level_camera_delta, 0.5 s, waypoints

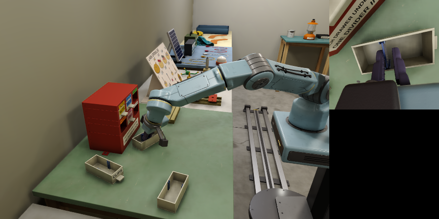R -76 519 796, -31 90 30, 70 0 72, 14. Base. Camera 552, 0 45 89, 100 1 0

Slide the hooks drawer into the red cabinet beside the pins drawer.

R499494500500499500499 B500500500
